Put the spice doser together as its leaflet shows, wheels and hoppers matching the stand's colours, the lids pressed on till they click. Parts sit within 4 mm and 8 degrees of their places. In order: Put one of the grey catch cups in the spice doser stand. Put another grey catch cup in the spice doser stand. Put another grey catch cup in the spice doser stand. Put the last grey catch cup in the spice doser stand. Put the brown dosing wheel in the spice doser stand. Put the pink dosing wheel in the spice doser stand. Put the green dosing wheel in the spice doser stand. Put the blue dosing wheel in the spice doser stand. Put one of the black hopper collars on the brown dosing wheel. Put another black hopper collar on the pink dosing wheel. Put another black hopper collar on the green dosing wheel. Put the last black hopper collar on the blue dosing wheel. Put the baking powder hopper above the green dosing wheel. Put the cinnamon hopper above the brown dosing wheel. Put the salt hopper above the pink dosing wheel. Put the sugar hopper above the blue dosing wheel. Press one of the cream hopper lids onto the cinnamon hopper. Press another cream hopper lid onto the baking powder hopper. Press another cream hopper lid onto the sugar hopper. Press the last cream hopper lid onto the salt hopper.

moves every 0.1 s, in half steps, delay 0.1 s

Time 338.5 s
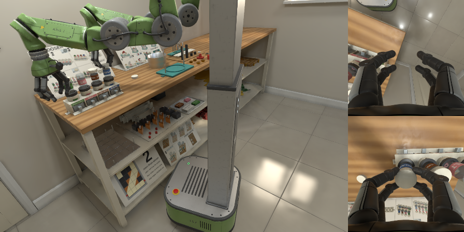C532 R401579520502600496433498426025t519480645i518521645m482520645r482480645e476530524 L376579436500600500462500407045t519530646i518470647m482470646r482531646e453527434

R505502501i506460477m506461478r506539479
Ri506460477m506461478r506539479
Rt499520491i503470486m503471487r503529487
Rt499506498i502490497m502491497r502509497
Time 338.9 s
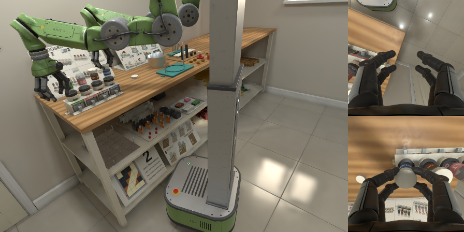C532 R401579520502600496433498426025t519480645i518521645m482520645r482480645e476530524 L376579436500600500462500407045t519530646i518470647m482470646r482531646e453527434

Rt500499500i500501500m500500501r500500501
Rt499499500i500501500m500501500r500499500
Rt499498500i500501500m500501500r500499500
Rt499498500i500501500m500502500r500498500
Rt499494500i500505500m500506500r500494500
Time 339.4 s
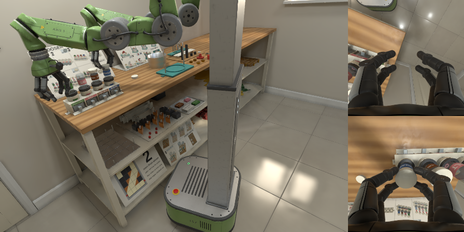C532 R401579520502600496433498426030t519477645i518524646m482522646r482478645e476530524 L376579436500600500462500407045t519530646i518470647m482470646r482531646e453527434

Rt499493501i500506501m500508501r500492501
Rt500492501i500507501m500508501r500492501
Rt500497501i500503501m500504501r500496501
R503492501i500501500m500501500r500499500
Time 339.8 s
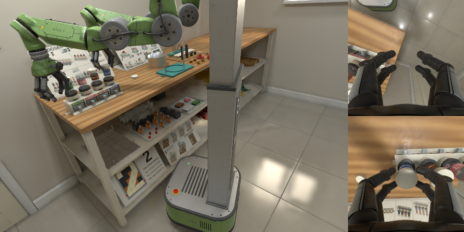C532 R401580520502600496433498426043t518470646i518529646m482530646r482471646e476531524 L376579436500600500462500407045t519530646i518470647m482470646r482531646e453527434

R503474501t500501500
R505452509m500499500
R514436531
R527440561
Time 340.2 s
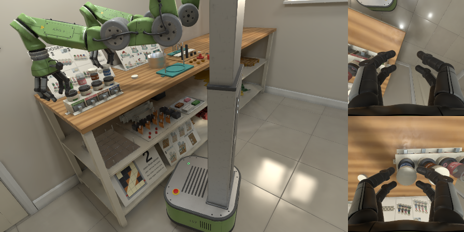C532 R401575521502600496433498426045t519469646i518530646m482531646r482470646e476528525 L376579436500600500462500407045t519530646i518470647m482470646r482531646e453527434

R540474595503500501500
R550516615e540508539
R552550623503500501500e541528541
R550566619503500501500e539534537
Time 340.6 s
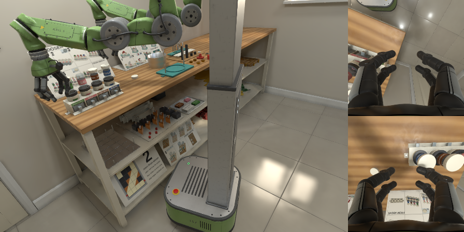C532 R407569537501600497433498425045t519469646i518530646m482530647r482470646e481526531 L376579436500600500462500407045t519530646i518470647m482470646r482531646e453527434

R549576613504500500500
R546578608504500500500
R545586603504500500500
R542588594
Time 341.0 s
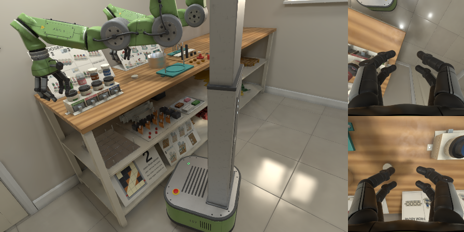C532 R417584561501600498433499425045t519469646i518530646m482530647r482470646e489533538 L376579436500600500462500407045t519530646i518470647m482470646r482531646e453527434

R535588577504500502500
R525582557
R517568532
R508550514
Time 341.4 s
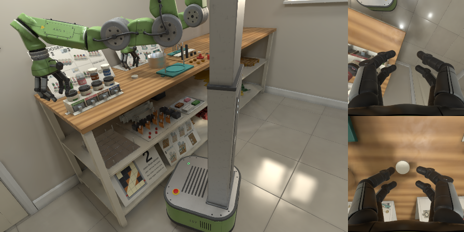C532 R423602577500600499433500425045t519469646i518530646m482530647r482470646e492541543 L376579436500600500462500407045t519530646i518470647m482470646r482531646e453527434

R504526502
R502508499
hold
hold
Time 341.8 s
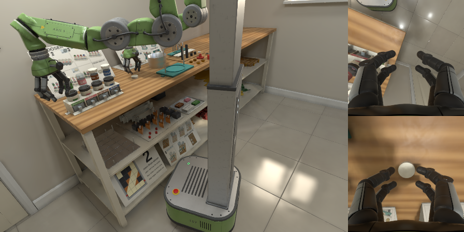C532 R424608579500600500433500425045t519469646i518530646m482530647r482470646e493544543 L376579436500600500462500407045t519530646i518470647m482470646r482531646e453527434

hold
hold
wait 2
R502512496t500498500i500502500m500502500r500498500
R503526493
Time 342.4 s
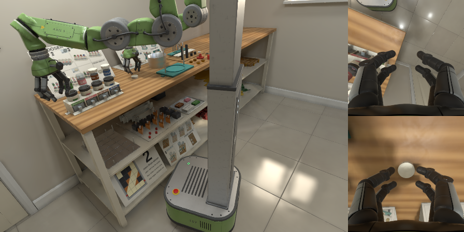C532 R424608579500600500433500425045t519469646i518530646m482530647r482470646e493544543 L376579436500600500462500407045t519530646i518470647m482470646r482531646e453527434

R501534495
R502532499
R502528499
R503520501
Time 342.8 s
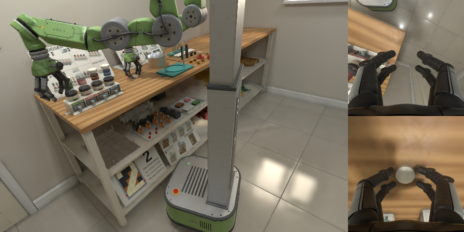C532 R424615578500600500433500425048t519468646i518532646m482532647r482468646e493546543 L376579436500600500462500407045t519530646i518470647m482470646r482531646e453527434

hold
hold
R502500499
R502500499
Rt500502500i500497500m500497500r500502500
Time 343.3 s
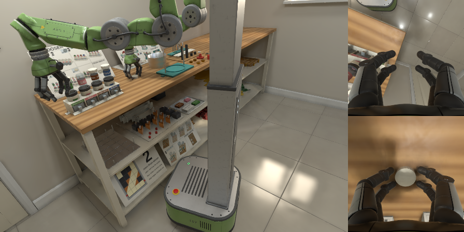C532 R424617578500600500433500425048t519468646i518532646m482532646r482468646e493547543 L376579436500600500462500407045t519530646i518470647m482470646r482531646e453527434

Rt500508500i500492500m500492500r500508500
Rt500512500i500488500m500488500r500512500
Rt500511500i500489500m500489500r500511500
Rt500507498i500489497m500489497r500511497
Rt500517493i500473489m500473489r500526490
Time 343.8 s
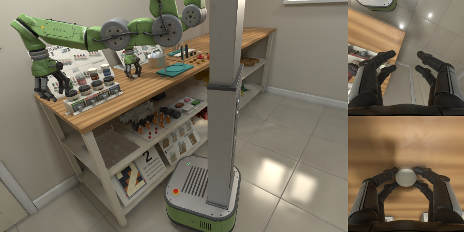C532 R424617578500600500433500425031t519477647i518524647m482524647r482477647e493547543 L376579436500600500462500407045t519530646i518470647m482470646r482531646e453527434

Rt500528486i500459477m500459477r500539478
Rt500530485i500458476m500458476r500541476
R502494499i500460477m500460477r500541476
R502476499t499528486
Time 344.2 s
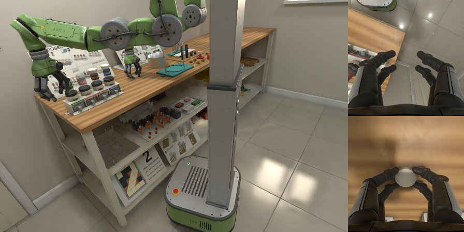C532 R424617578500600500433500425025t520479645i518521645m482520645r482478645e493547543 L376579436500600500462500407045t519530646i518470647m482470646r482531646e453527434

R501452497
R498424492r500540477e496470498 Le498502501
R492402484
R485386467503500501500
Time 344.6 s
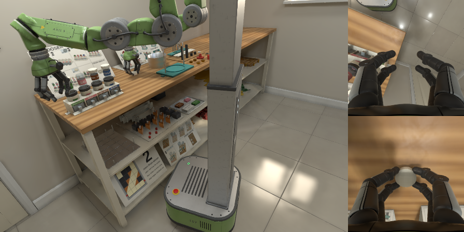C532 R424609578500600500433500425025t520480645i518521645m482520645r482479645e493544542 L376579436500600500462500407045t519530646i518470647m482470646r482531646e453527434

R475382450
R463386431502500503500
R454398416503500505500
R450416401506500506500
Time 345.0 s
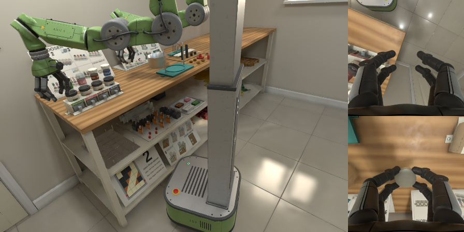C532 R419586569498600502433500425022t521482645i518520645m482520645r482478645e491536539 L376579436500600500462500407045t519530646i518470647m482470646r482531646e453527434

R445430393506500506500
R442444388507500508500
R439456383508500509500
R438466381509500511500
